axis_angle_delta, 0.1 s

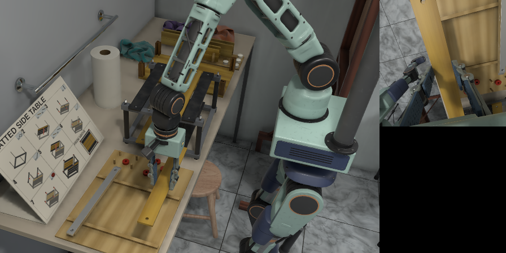R 377 287 164, 1 1 -100, 100 -1 1, 43. Camera 135 1094 1049, 17 -76 -63, -96 -27 7

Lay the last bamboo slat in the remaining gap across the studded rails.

position: 1.3 -3.5 3.4; rotation: -0.41 0.91 -0.10 0.4; gripper: 3.6
